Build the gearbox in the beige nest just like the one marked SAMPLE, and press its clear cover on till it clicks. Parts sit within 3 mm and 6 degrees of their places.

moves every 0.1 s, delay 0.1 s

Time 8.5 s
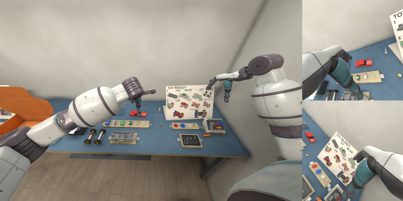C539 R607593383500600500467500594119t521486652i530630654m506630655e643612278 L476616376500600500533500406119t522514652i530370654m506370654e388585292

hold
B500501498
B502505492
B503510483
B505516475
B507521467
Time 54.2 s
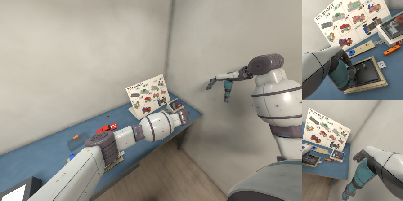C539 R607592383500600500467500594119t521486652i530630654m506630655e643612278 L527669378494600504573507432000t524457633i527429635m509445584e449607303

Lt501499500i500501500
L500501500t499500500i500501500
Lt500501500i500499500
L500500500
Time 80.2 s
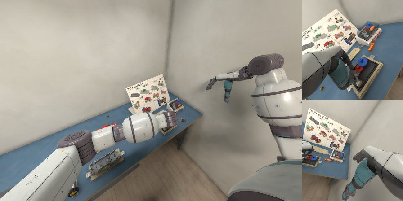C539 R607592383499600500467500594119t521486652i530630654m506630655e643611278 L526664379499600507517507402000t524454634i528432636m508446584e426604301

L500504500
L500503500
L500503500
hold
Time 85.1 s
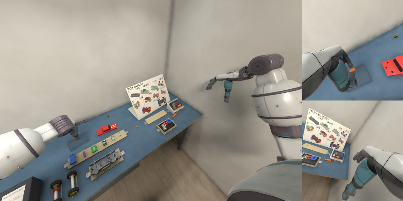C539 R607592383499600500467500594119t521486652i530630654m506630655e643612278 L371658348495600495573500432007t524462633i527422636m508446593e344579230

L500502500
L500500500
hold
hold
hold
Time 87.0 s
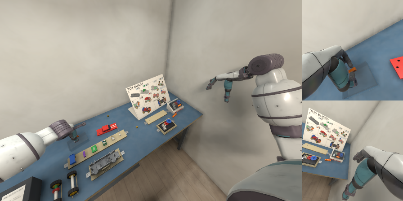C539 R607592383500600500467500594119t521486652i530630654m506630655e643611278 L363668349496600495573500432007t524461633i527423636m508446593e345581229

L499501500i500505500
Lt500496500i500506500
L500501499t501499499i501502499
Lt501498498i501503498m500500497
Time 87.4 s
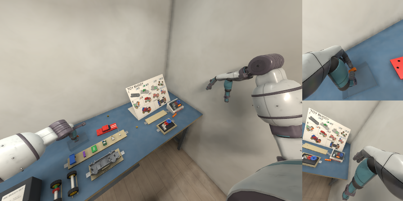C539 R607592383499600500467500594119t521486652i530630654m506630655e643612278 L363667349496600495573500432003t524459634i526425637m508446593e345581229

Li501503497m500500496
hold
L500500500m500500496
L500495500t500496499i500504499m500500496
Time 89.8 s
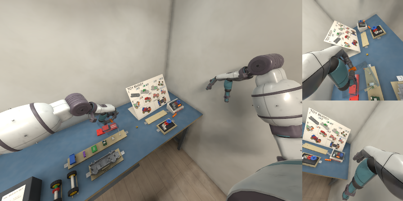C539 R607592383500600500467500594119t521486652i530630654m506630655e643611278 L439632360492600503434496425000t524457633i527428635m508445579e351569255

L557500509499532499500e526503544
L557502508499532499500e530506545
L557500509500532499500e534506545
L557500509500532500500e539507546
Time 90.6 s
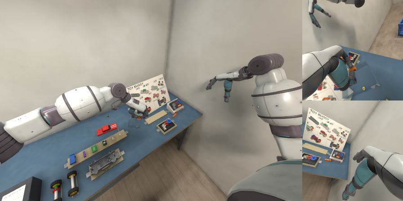C539 R607592383500600500467500594119t521486652i530630654m506630655e643611278 L484632367497600507400496502000t524457633i527428635m508445579e377573288

L556499509500531501500e562501542
L556500509500531501500e566500539
L557500509500530501500e570498535
L557502509500527501500e571496530
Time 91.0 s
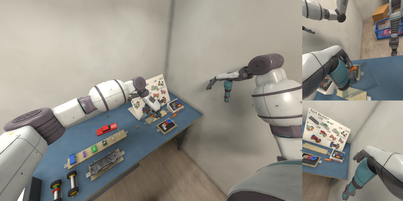C539 R607592383500600500467500594119t521486652i530630654m506630655e643611278 L510632371500600508414496551000t524457633i527428635m508445579e409574309

L556508508501524501500e571497525
L552516508501519501500e567501518
L546525507501515501500e563506511
L533533505501510501500e549510504
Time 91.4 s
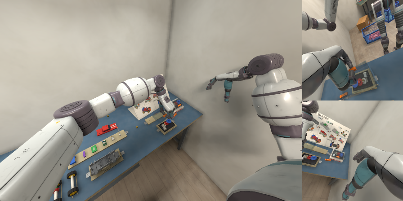C539 R607592383500600500467500594119t521486652i530630654m506630655e643611278 L530637374502600508431496572000t524457633i527428635m508445579e431574316

L521536503501506500500e534513500
L509533502e519513497
L503528501e511513497
L500518501501500500500
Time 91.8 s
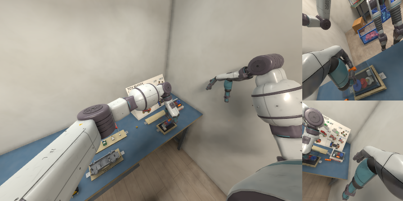C539 R607592383500600500467500594119t521486652i530630654m506630655e643612278 L538652376502600508437496578000t524457633i527428635m508445579e449580316

L500513499
L500506500
hold
hold
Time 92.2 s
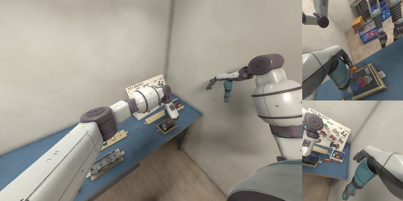C539 R607592383499600500467500594119t521486652i530630654m506630655e643612278 L538655376502600508437495578000t524457633i527428635m508445579e450582315

L499500500
hold
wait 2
L501501500
L501503500498500499500
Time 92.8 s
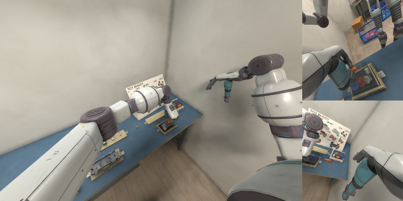C539 R607592383499600500467500594119t521486652i530630654m506630655e643612278 L538656376502600508437495578000t524457633i527428635m508445579e450582315

L501505499496500498500
L501505499496500498500
L502505500497500498500
L502505500
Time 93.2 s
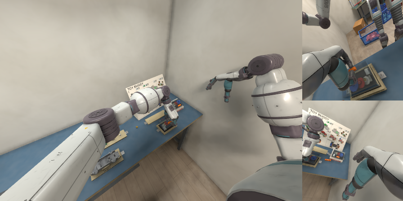C539 R607592383500600500467500594119t521486652i530630654m506630655e643612278 L538658375505600503437501578000t524457633i527428635m508445579e453584315

L501506500
L500506500
L499506500
L499506500
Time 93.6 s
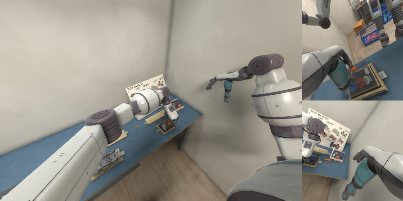C539 R607592383500600500467500594119t521486652i530630654m506630655e643612278 L539660375506600502437502578000t524457633i527428635m508445579e454585314

L500505500
L501503499
L502502498
L501503498502500501500
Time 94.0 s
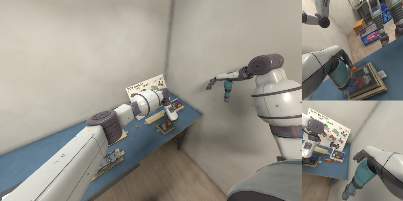C539 R607592383500600500467500594119t521486652i530630654m506630655e643612278 L539662375506600502437502578000t524457633i527428635m508445579e455586314

L500504499502500502500
L498503502
L499502503500500500500
L499502503499500499500
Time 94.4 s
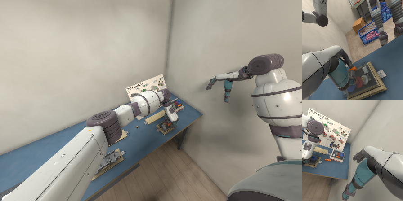C539 R607592383499600500467500594119t521486652i530630654m506630655e643612278 L538663375504600504437499578000t524457633i527428635m508445579e455586314

L500502501498500498500
L500502500
L500502499
hold
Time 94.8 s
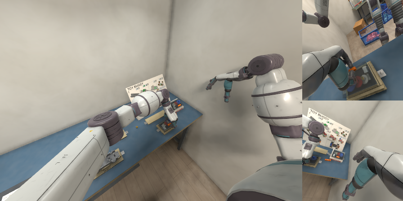C539 R607592383500600500467500594119t521486652i530630654m506630655e643612278 L539664375506600502437502578000t524457633i527429635m508445579e456587314

hold
L500501500
Lt500498499i500502499
L500500500t500501500i500499500
hold
L500499500t500501500i500499500
L501499499t500501500i500499500
L501500498t500503500i500497500
L502501497t500507501i499493500m500501503
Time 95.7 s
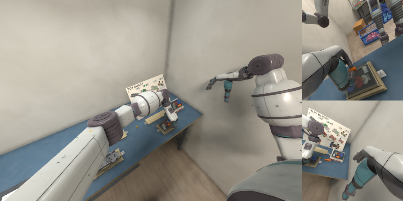C539 R607592383499600500467500594119t521486652i530630654m506630655e643612278 L539663375506600502437502578002t524458633i527427635m508445579e455587313

L502500497t500511501i498490500m500500507
L502500497t500512501i498489500m500502509
L502500498t500511501i498489500m500501509e498497501
L501502499t500507499i499491500m500500507
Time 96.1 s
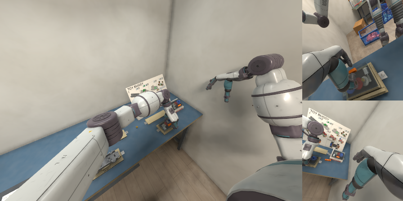C539 R607592383499600500467500594119t521486652i530630654m506630655e643612278 L540664374506600502437502578019t524470634i525415635m508446586e455587314

L500504500t500505500
L500507499t500503499m500499503
L500507500
L500509500
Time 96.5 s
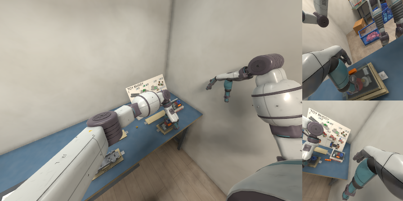C539 R607592383500600500467500594119t521486652i530630654m506630655e643612279 L540664374506600503437501578027t524475632i525408635m508446592e455587314

L500511500t501502502
L500512500
L500514500
L500515500t501502503
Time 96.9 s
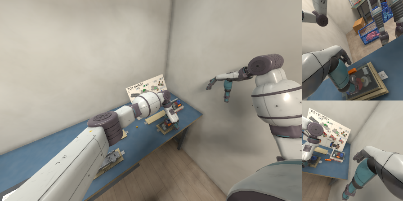C539 R607592383500600500467500594119t521486652i530630654m506630655e643612279 L540665374505600504437500578028t524475631i525408635m508446593e456587314

L500501501499500499500
R501502503 Lt501503504
L500502501498500499500t501503504
Lt500503504
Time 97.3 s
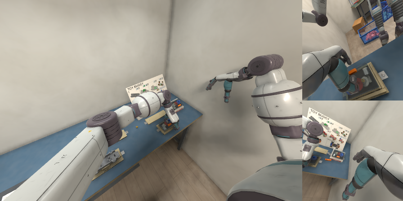C539 R607593383500600500467500594119t521486652i530630654m506630655e643612278 L540664374504600505437499578028t525475632i525408635m508445593e454587314

hold
hold
L499499500498500499500
L499492500
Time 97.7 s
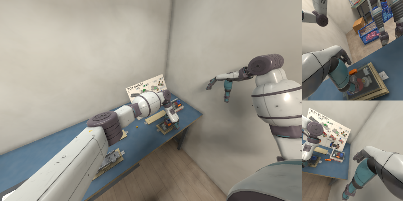C539 R607592383500600500467500594119t521486652i530630654m506630655e643612279 L540664374504600504437500578028t525476634i525408635m508445593e455587314

L498480501t500503501
L497468499500499499500t500500498e485486504
L493463494500493499500t500498497e469486503
L487465489499487500500e454491499
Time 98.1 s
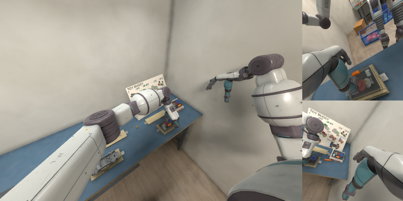C539 R607593383499600500467500594119t521486652i530630654m506630655e643612278 L539654373505600503436501577031t525478635i525408635m508445593e447582315

L479474484499483500500e444499494
L475479482499482500500e440501489
L473483479499481499500e440501485
L473486477498480499500e442502482
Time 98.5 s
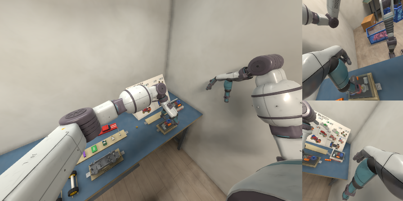C539 R607593383499600500467500594119t521486652i530630654m506630655e643612278 L531643367503600505419500559029t525476633i525408635m508445593e424581311

L473487477499480499500e445500480
L474488477499481499500e449498479
L476489480499486499500
L480492484499491499500
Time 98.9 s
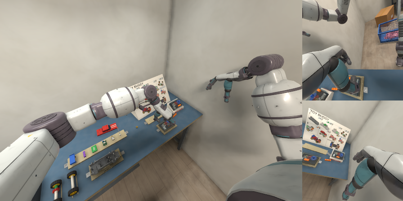C539 R607593383499600500467499594119t521486652i530630654m506630655e643612278 L520638358502600505406500535029t525476633i525408635m508445593e403580303

L486494489499495500500
L491497493
L496498497
hold
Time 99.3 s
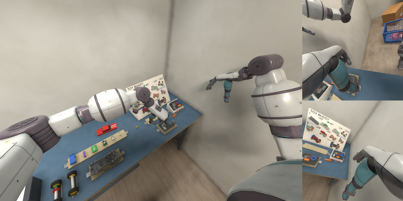C539 R607593383499600500467500594119t521486652i530630654m506630655e643612278 L514635354502600505404501529029t525476633i525408635m508445593e397580300

hold
L500501500
hold
hold
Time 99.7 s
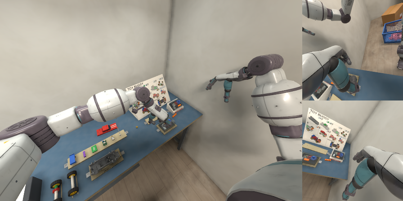C539 R607593383499600500467500594119t521486652i530630654m506630655e643612278 L514635353502600504404501529029t525476633i525408635m508445593e397580300

hold
hold
hold
hold
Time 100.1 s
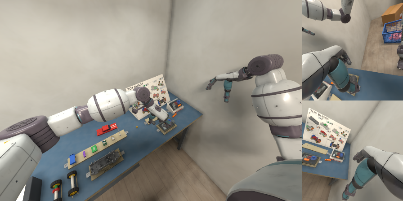C539 R607593383499600500467500594119t521486652i530630654m506630655e643612278 L514635353502600504404501529029t525476633i525408635m508445593e397580300

done
